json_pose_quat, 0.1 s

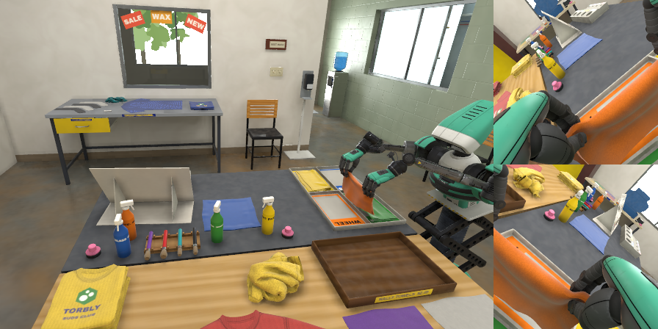R 677 -96 165, 13 6 -99, 98 14 14, 0, tips 13 44 122, 21 56 126, 5 57 125, -13 50 122, -27 52 110. L 679 92 162, 11 -7 -99, -98 17 -12, 0, tips 19 -45 122, 21 -61 126, 5 -53 125, -13 -49 121, -28 -51 109. Base. Camera 1515 1087 806, -22 -88 -41, -97 23 4
{"right": {"position": [0.677, -0.096, 0.165], "rotation": [0.031, 0.653, 0.753, 0.067], "gripper": 0.000, "thumb": [0.013, 0.044, 0.122], "index": [0.021, 0.056, 0.126], "middle": [0.005, 0.057, 0.125], "ring": [-0.013, 0.050, 0.122], "little": [-0.027, 0.052, 0.110]}, "left": {"position": [0.679, 0.092, 0.162], "rotation": [0.020, -0.643, 0.763, -0.063], "gripper": 0.000, "thumb": [0.019, -0.045, 0.122], "index": [0.021, -0.061, 0.126], "middle": [0.005, -0.053, 0.125], "ring": [-0.013, -0.049, 0.121], "little": [-0.028, -0.051, 0.109]}, "base": [0.000, 0.000, 0.000]}

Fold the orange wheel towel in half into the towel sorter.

{"right": {"position": [0.706, -0.102, 0.164], "rotation": [0.054, 0.655, 0.749, 0.087], "thumb": [0.021, 0.079, 0.100], "index": [0.020, 0.032, 0.114], "middle": [0.005, 0.045, 0.119]}, "left": {"position": [0.709, 0.087, 0.160], "rotation": [0.044, -0.637, 0.765, -0.082], "thumb": [0.021, -0.079, 0.101], "index": [0.020, -0.032, 0.113], "middle": [0.005, -0.043, 0.119], "ring": [-0.013, -0.050, 0.121], "little": [-0.028, -0.052, 0.109]}}
